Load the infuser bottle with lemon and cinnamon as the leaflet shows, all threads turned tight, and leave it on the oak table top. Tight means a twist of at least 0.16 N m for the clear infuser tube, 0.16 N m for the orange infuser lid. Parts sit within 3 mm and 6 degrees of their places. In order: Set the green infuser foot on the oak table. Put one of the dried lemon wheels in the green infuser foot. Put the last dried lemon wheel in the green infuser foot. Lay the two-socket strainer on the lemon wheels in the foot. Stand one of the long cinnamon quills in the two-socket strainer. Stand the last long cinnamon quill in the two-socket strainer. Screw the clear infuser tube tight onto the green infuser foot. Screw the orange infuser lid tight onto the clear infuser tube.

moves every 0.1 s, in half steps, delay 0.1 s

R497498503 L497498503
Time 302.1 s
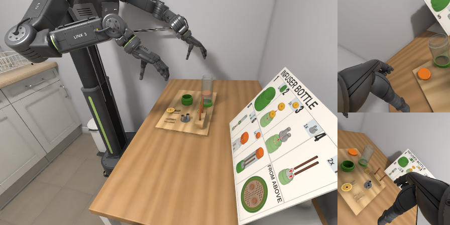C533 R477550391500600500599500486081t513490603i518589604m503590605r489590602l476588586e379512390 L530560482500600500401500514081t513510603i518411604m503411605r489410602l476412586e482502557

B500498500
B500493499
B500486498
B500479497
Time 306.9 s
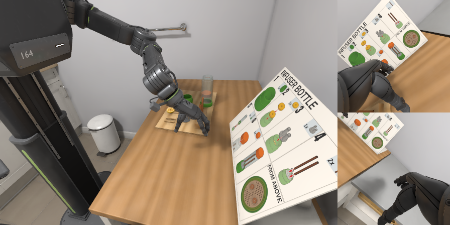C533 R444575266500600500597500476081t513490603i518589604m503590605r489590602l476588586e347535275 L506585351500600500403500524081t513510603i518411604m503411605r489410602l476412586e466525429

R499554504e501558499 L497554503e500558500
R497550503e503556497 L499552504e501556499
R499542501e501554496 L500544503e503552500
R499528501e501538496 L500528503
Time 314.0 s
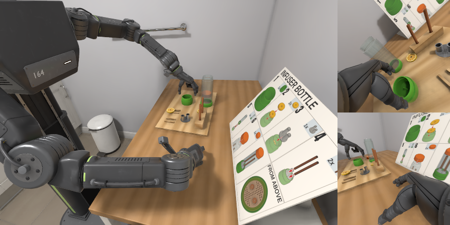C533 R501605347471570566592500540081t513492604i520586605m505586605r492534555l482533550e420560307 L513597444500600500404500526072t513503604i520418606m505418605r492466556l482467550e440519495

L499532499
L497516497
hold
hold
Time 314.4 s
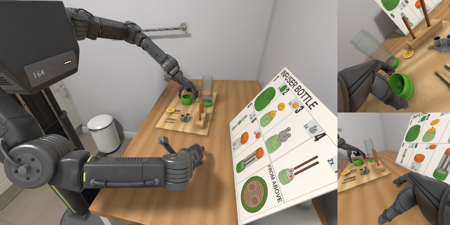C533 R501605347471570566592500540081t513492604i520586605m505586605r492534555l482533550e420560307 L513603443500600500404500527072t513503604i520418606m505418605r492466556l482467550e441522494

hold
Lt500496500i500502500m500503500
Lt500494500i500504500m500505500
Lt500494500i500504500m500505500
Lt500494500i500504500m500505500
Lt500494500i500504500m500505500
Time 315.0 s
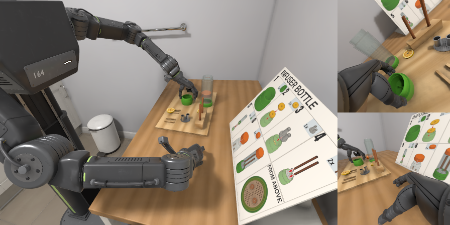C533 R501605347471570566592500540081t513492604i520586605m505586605r492534555l482533550e420560307 L513603443500600500404500526063t513498604i520422606m505423605r492466556l482467550e441522494

Lt500494500i500504500m500505500
Lt500494500i500504500m500505500
Lt500499500i500504500m500505500
Li500504500m500505500
Li500504500m500505500
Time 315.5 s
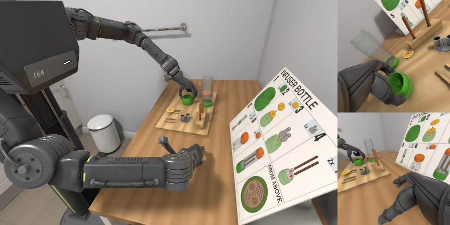C533 R501605347471570566592500540081t513492604i520586605m505586605r492534555l482533550e420559307 L513603443500600500404500526053t513494604i520428606m505429605r492466556l482467550e441522494

Li500504500m500500499
Li500504500m500499500
Lt500495500i500501500m500502500
Lt500489500i500503500m500505500r500500498l500500499
Lt501483499i500506499m500508499l501500498
Lt501483499i500508500m500508499r500500497
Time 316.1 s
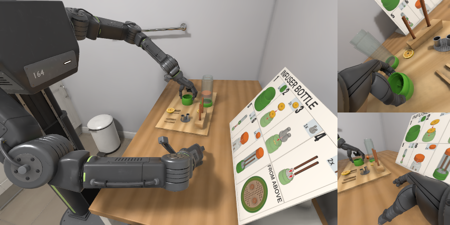C533 R501605347471570566592500540081t513492604i520586605m505586605r492534555l482533550e420559307 L513603443500600500404500526051t513494604i520430606m505429605r492466555l482467550e441522494

L499496499i499508499m500509498l501500498
L497478497r500500498l500500498
L497458489r500500498l500500498
L490436464r500500498l500500498
L481426432e511484497
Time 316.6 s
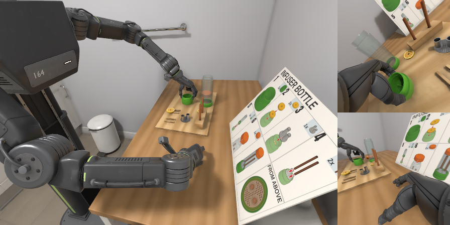C533 R501605347471570566592500540081t513492604i520586605m505586605r492534555l482533550e420559307 L513600443500600500404500526050t513493604i520431605m505430605r492467552l482467547e441521494

L473434401r500500498l500499498e527494482
L469446378e541506467
L469462367e551520452
L467474363r500499498l500499498e556530440
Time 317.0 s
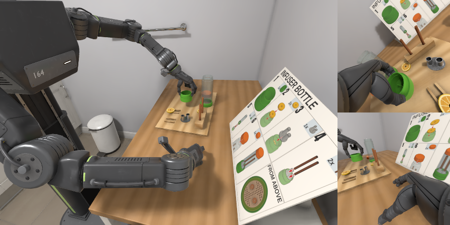C533 R501605347471570566592500540081t513492604i520586605m505586605r492534555l482533550e420559307 L510590431500600500404500526050t513493605i520431605m505430605r492467550l482466544e444519493

L464484360e560534430
L463490359
L463496359
L464502358r500499500
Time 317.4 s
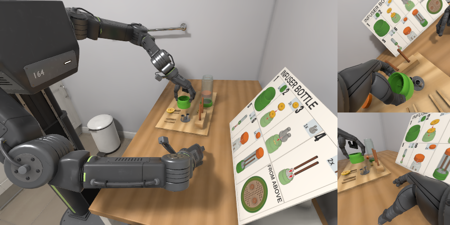C533 R501605347471570566592500540081t513492604i520586605m505586605r492534555l482533550e420559307 L505587409500600500404500526050t513493605i520431605m505430605r492466548l482465543e453524483

L464512360e552544391
L465522362e546544386
L466534367e536546382
L468544374r499499499e523548384
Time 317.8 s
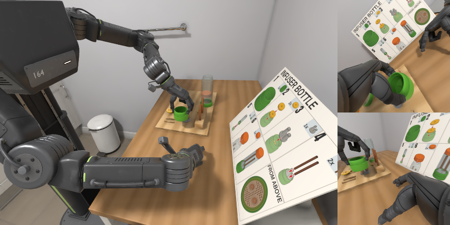C533 R501605347471570566592500540081t513492604i520586605m505586605r492534555l482533550e420560307 L500589387500600500404500526050t513493605i520431605m505430605r492465548l482465543e461531467

L472558397e510548399
L479568425
L486568455
L492558479
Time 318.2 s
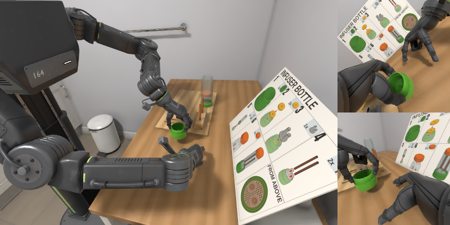C533 R501605347471570566592500540081t513492604i520586605m505586605r492534555l482533550e420560307 L496597369500600501404500526050t513493605i520431605m505430605r491464547l482465542e464539450

L495538493
hold
hold
hold
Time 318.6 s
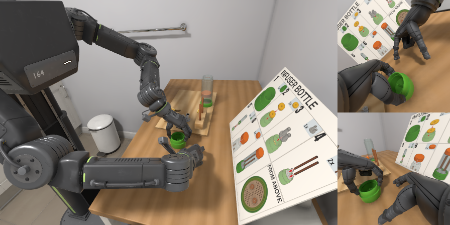C533 R501605347471570566592500540081t513492604i520586605m505586605r492534555l482533550e420560307 L496605367500600500404500526050t513493605i520431605m505430605r491464547l482465542e463543446

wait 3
L499500501
hold
hold
L497502503t501491500i500503500m500505500
Lt499500500i500500501m500500501
Lt500501500i500499500m500499500
L499498501t500502500i500499500m500498500
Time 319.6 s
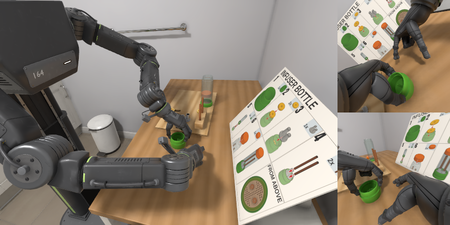C533 R501605347471570566592500540081t513492604i520586605m505586605r492534555l482533550e420560307 L496605367501600500404501526053t513494605i520429606m505429605r491464547l482465542e463543447

L500478503t500502500i500498500m500497500
L502452507500496500500t500503500i500497500m500496500
L506422527500490500500t500508500i500491500m500492500r500500502l500501503e514464526
L513404555500482500500t500506500m500493500r500501503e521440546
L522402584500474500500r500502506l501502505e525412562
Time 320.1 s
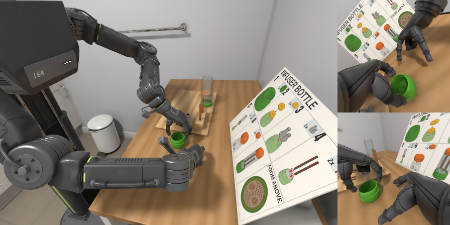C533 R501605347471570566592500540081t513492604i520586605m505586605r492534555l482533550e420560307 L496600368500600500403500525061t513499605i520425606m505424605r491464547l482465543e463541448

L528408606500466500500l500500503e522396571
L535418614501458501500r500500503l500500503e517390568
L539426615501452501500r500500502e510390560
L546432608501448501500e508390545
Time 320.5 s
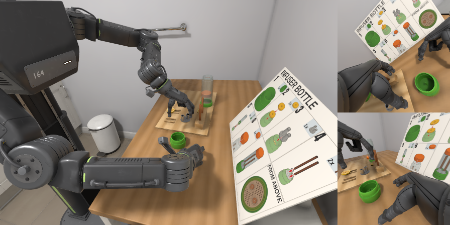C533 R501605347471570566592500540081t513492604i520586605m505586605r492534555l482533550e420560307 L500585382501600499400501509070t513502605i520419605m505420605r491466553l481466548e467527459

L549434601501446501500r500500502l501500501e506390532
L559432596501446501500e503394524
Re504496501 L570428595501446501500e499396516
L582426595501450501500l500501501e495396512
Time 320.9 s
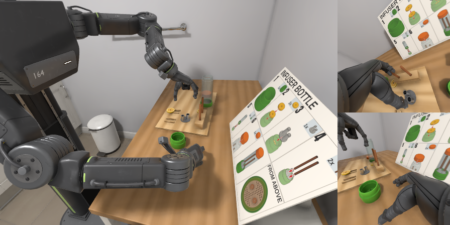C533 R501605347471570566592500540081t513492604i520586605m505586605r492534555l482533550e420560307 L508575398500600500402500481070t513502605i520419605m505420605r491466555l482466549e467510466

L589430593500456500500e493402505
L585452585500464500500e497428495
L575480572501474499500e498464496
L552510550501482499500e505494488
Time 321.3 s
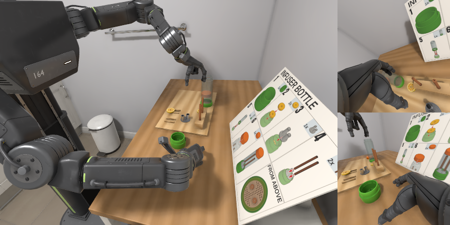C533 R501605347471570566592500540081t513492604i520586605m505586605r492534555l482533550e420560307 L521565413499600499409499458070t513502605i520419605m505420605r491466555l482467550e466495467

L528528528
L511528512
hold
hold
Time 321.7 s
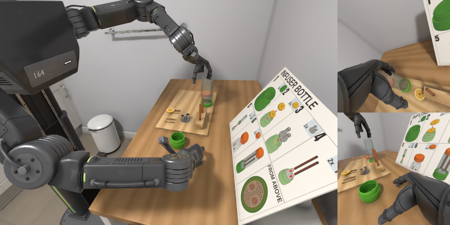C533 R501605347471570566592500540081t513492604i520586605m505586605r492534555l482533550e420560307 L527568419500600500413499451070t513502605i520419605m505420605r491466555l482467550e467494466

hold
hold
Lm500501500
Lt500502500i498497500m499512498
Lt500505499i496494499m499533485
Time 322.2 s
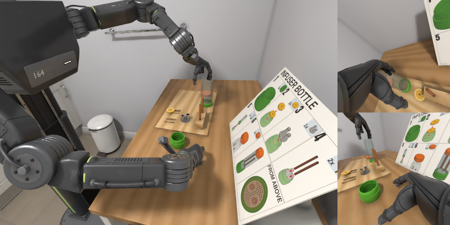C533 R501605347471570566592500540081t513492604i520586605m505586605r492534555l482533550e420560307 L528569419500600500413500451070t513502605i520419605m505420605r491466555l482467550e467495466

Lt500507499i494493499m499539469
Lt500506499i495495499m500527464
Li498497499m500511475
Li498499500m501503490
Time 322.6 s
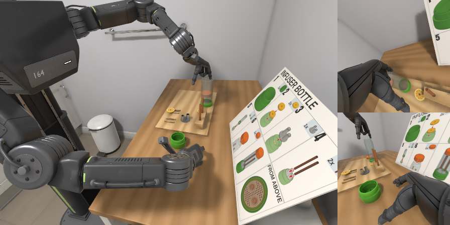C533 R501605347471570566592500540081t513492604i520586605m505586605r492534555l482533550e420560307 L528569419500600500413500451061t513510603i514411604m504461571r491466555l482467550e467495466

Lm501502494
hold
L497508497t500495501i500506501
L497524495500502500500t500491500i500511498
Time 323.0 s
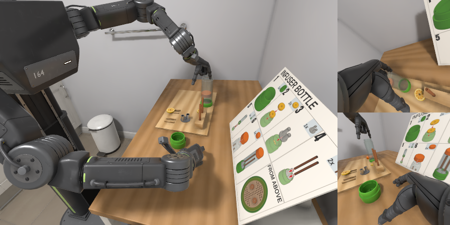C533 R501605347471570566592500540081t513492604i520586605m505586605r492534555l482533550e420560307 L528569419500600500413500451060t513510603i512411604m505464563r491466555l482467550e467495466

L497542495500506500500t500489495i500516490
L497554495500508500500t500487488i500512488
L497558495i500503494
L496560496i500501496
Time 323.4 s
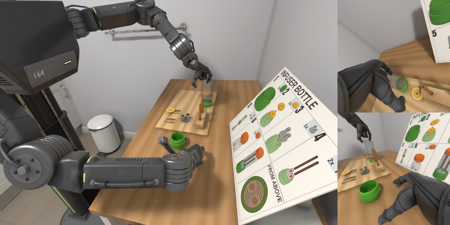C533 R501605347471570566592500540081t513492604i520586605m505586605r492534555l482533550e420560307 L528575419500600500412500453035t513495597i513430594m505464562r491466555l482467550e468498465

L497562497t500499500i500502499e510530480
L497562500t500496501i501506498m500500498r500500498l501500498e510528477
L499562501t500500499i500499500m500499500r500501500l501500500
L497560500t500500498i500498500m500500501
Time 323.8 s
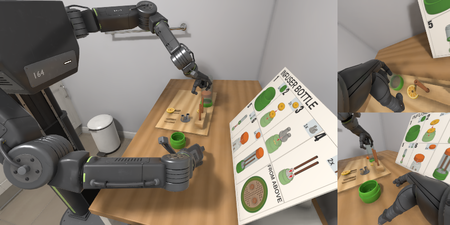C533 R501605347471570566592500540081t513492604i520586605m505586605r492534555l482533550e420559307 L528585418500600500411500454030t513491594i513433593m505464561r491466555l482467549e469502463

L499560501r500500501l500500501
L499562501
L500558503
L500552503
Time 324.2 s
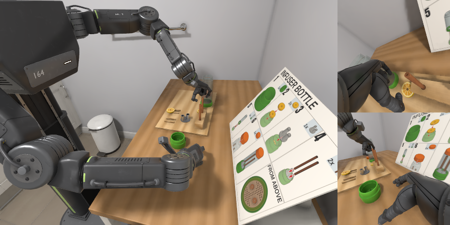C533 R501605347471570566592500540081t513492604i520586605m505586605r492534555l482533550e420559307 L528595419500600500411500454032t513492592i513430593m505464563r491466555l482467550e470508460

L499540504
hold
L499510501
hold
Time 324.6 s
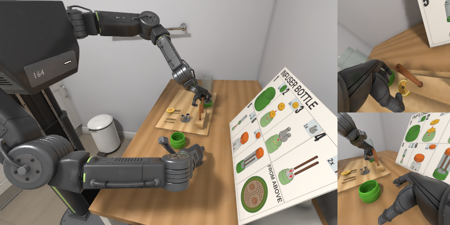C533 R501605347471570566592500540081t513492604i520586605m505586605r492534555l482533550e420559307 L528601419500600500411500454032t513492592i513430593m505464563r491466555l482467550e470513458

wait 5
L497496500
hold
hold
hold
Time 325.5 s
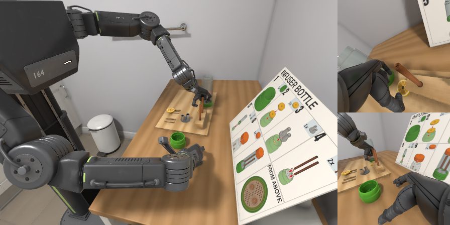C533 R501605347471570566592500540081t513492604i520586605m505586605r492534555l482533550e420559307 L528602419500600500411500454032t513492592i513430593m505464563r491466555l482467550e470513458

hold
L499502499
L497508500
L497512500
L497512500
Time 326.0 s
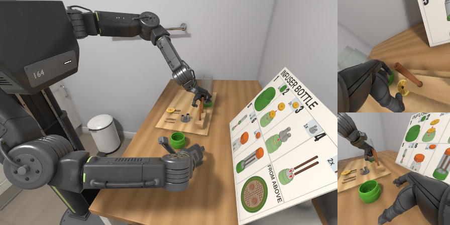C533 R501605347471570566592500540081t513492604i520586605m505586605r492534555l482533550e420559307 L528602419500600500411500454032t513492592i513430593m505464563r491466555l482467550e470513458

L497512500
L497512500
L497514500
L497514500
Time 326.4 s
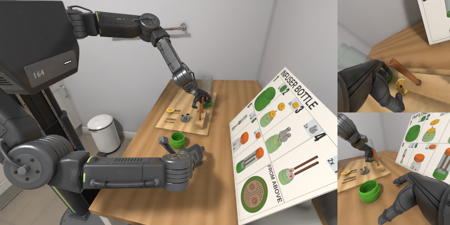C533 R501605347471570566592500540081t513492604i520586605m505586605r492534555l482533550e420559307 L528605419500600500411500454032t513492592i513430593m505464563r491466555l482467550e470515457

L499514499
L499512499
L499512499
L497512500
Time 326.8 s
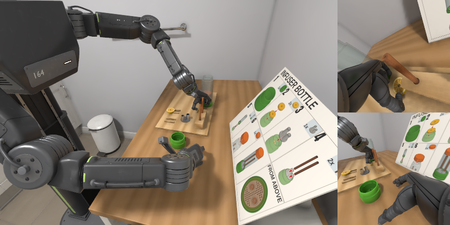C533 R501605347471570566592500540081t513492604i520586605m505586605r492534555l482533550e420559307 L528607419500600500411500454032t513492592i513430593m505464563r491466555l482467550e470516457

L497514500
L497514500
L497512500
L497512500
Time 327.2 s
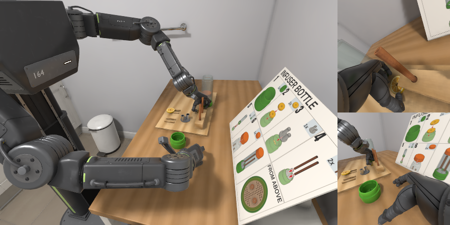C533 R501605347471570566592500540081t513492604i520586605m505586605r492534555l482533550e420559307 L528609419500600500411500454032t513492592i513430593m505464563r491466555l482467550e470518456

L497512500
L497514500
L497514500
L497498500
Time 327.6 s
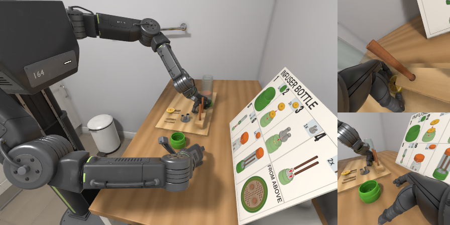C533 R501605347471570566592500540081t513492604i520586605m505586605r492534555l482533550e420559307 L528611419500600500411500454032t513492592i513430592m505464563r491466555l482467550e470519455

hold
hold
hold
hold
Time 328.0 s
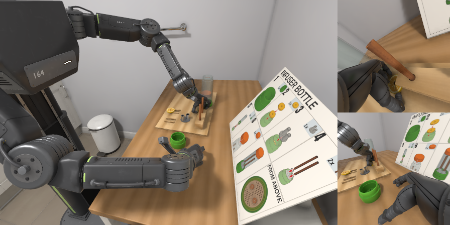C533 R501605347471570566592500540081t513492604i520586605m505586605r492534555l482533550e420559307 L528611419500600500411500454032t513492592i513430592m505464563r491466555l482467550e470520455

hold
Li500501499
Lt500495499i500505499
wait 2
Lt501496499i501505500
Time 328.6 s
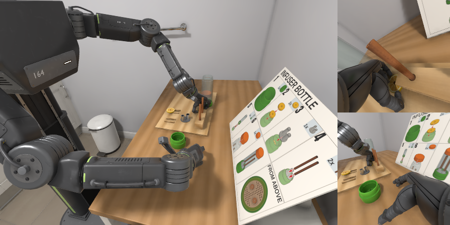C533 R501605347471570566592500540081t513492604i520586605m505586605r492534555l482533550e420559307 L528611419500600500411500454026t513488591i513434592m505464563r491466555l482467550e470520455

Lt501496500i501505500
Li501505500
Lt500500499i500501499m500500499
Lt500497499i500504498m500500498r500500498l500500498
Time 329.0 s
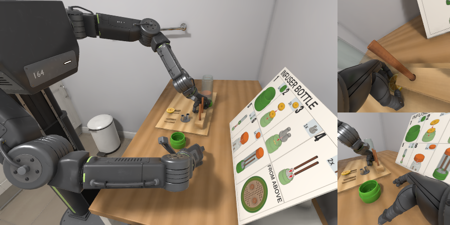C533 R501605347471570566592500540081t513492604i520586605m505586605r492534555l482533550e420559307 L528611419500600500411500454023t514486591i514437592m505464563r491466555l482467550e470519455

L499484499m500500497l501500498
L499458499m500500497r500500497l501500498
L487426494t500495499i500504499m500500497l501500498
L472402486i501505499m500500497r500500498e499442531
L442408469r500500498l500500498e499446526
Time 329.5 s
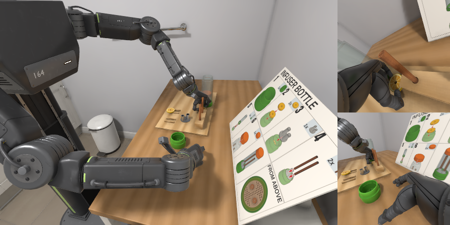C533 R501605347471570566592500540081t513492604i520586605m505586605r492534555l482533550e420559307 L528606419500600500411500454022t513485591i514437591m505464559r492466553l483467548e470517457

L408432450500502500500t501495499i501507498m500500497r500500498l500500498e499458516
L384460434t501496500i501504500r500500498e504480496
L375480420501506501500t500502501i499499502m500500499r500500499e510496474
L398490431501508501500t500498501i500503502m500500507r500500505l500500505
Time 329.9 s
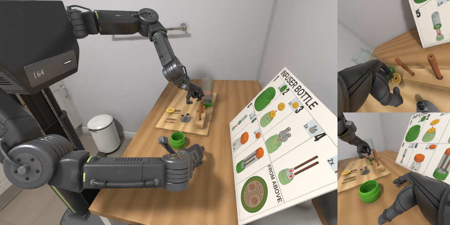C533 R501605347471570566592500540081t513492604i520586605m505586605r492534555l482533550e420560307 L517595413501600500411500454014t514480590i515444590m506464555r492467550l482467545e470509461

L437494454t500498501i500504501l500500505
Lt501496500i501505500
Lt501496500i501505500
Lt501496500i501505500
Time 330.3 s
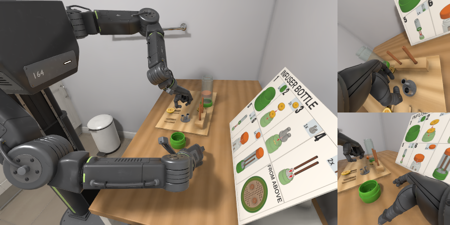C533 R501605347471570566592500540081t513492604i520586605m505586605r492534555l482533550e420559307 L505593404501600500410501457010t514478591i515447592m506464562r492467555l482467550e471510458

Lt500497500i500505500
Lt500497500i500505500
Lt500497500i501505500
Lt500497500i501505500
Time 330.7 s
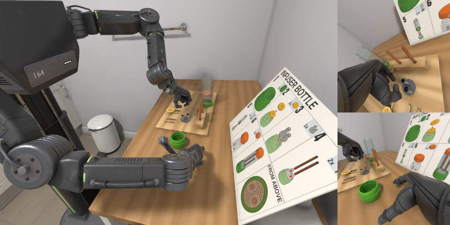C533 R501605347471570566592500540081t513492604i520586605m505586605r492534555l482533550e420559307 L504593404500600500409500458003t515474591i515453592m506464562r492467555l482467550e471510458

Lt500496500
L500498503t500499500i499494500
L510496507t500506500i498487500
L522494514t499512501i497483500
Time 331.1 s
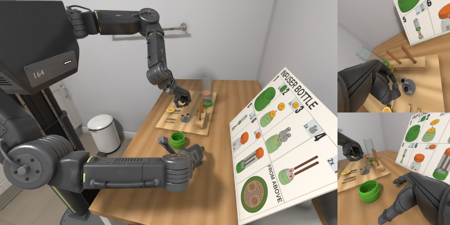C533 R501605347471570566592500540081t513492604i520586605m505586605r492534555l482533550e420559307 L504593404500600500409500458000t515470591i516456592m506464562r492467555l482467550e471510458

L532492521500502500500t499516500i498482499
L538490523t498515502i498483502
L541490526500504500500t499516507i499483509
L541490526t499515511i499485512
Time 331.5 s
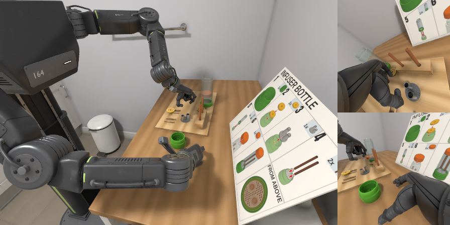C533 R501605347471570566592500540081t513492604i520586605m505586605r492534555l482533550e420559307 L509592407500600500409500458025t514486592i513434592m506464562r492467555l482467550e470509459

L541492526499504499500t500510509
L541494526500504497500t500505505
L541494526499506499500
L540496528500506500500t500502501e499492504
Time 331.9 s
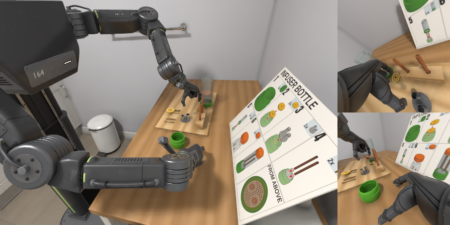C533 R501605347471570566592500540081t513492604i520586605m505586605r492534555l482533550e420559307 L515591411500600500408500460047t513500603i512419604m506464562r492467555l482467550e469508462

L538502526
L537508525501504499500t500501500
L531520520501504499500
L525530514
